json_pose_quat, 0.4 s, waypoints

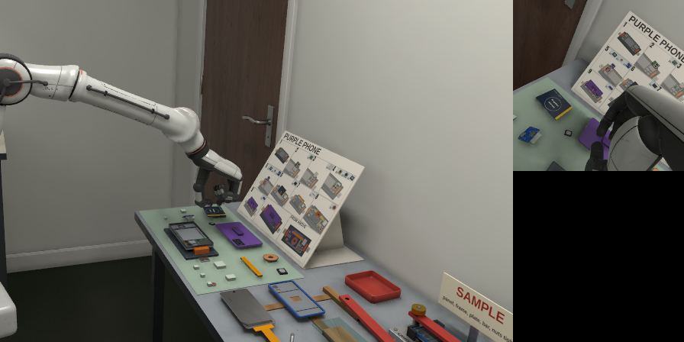R 731 -87 856, 1 6 -100, 100 -9 1, 2, tips 25 48 153, 26 82 155, 9 62 105, -14 57 93, -30 55 84. Base. Camera -102 -1286 1395, 61 75 -28, 79 -61 8
{"arm": {"position": [0.731, -0.087, 0.856], "rotation": [0.018, -0.737, -0.676, -0.024], "gripper": 0.002, "thumb": [0.025, 0.048, 0.153], "index": [0.026, 0.082, 0.155], "middle": [0.009, 0.062, 0.105], "ring": [-0.014, 0.057, 0.093], "little": [-0.030, 0.055, 0.084]}, "base": [0.000, 0.000, 0.000]}

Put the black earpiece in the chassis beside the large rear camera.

{"arm": {"position": [0.755, -0.062, 0.846], "rotation": [0.024, -0.727, -0.686, -0.026], "gripper": 0.006, "thumb": [0.025, 0.047, 0.154], "index": [0.025, 0.086, 0.156], "ring": [-0.014, 0.057, 0.094]}}
